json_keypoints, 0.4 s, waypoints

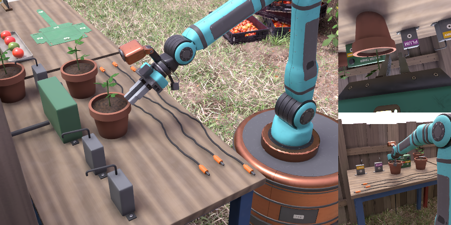R 823 -105 950, 83 -10 -54, 12 99 0, 21. Camera 1392 873 1661, -49 -66 -57, -79 61 -2
{"arm": {"points": [722.9, -92.7, 1015.4, 820.3, -125.3, 950.0, 825.3, -84.6, 950.0]}}

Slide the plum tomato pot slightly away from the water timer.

{"arm": {"points": [772.1, -83.5, 1004.8, 869.8, -115.7, 939.8, 874.7, -75.0, 939.9]}}
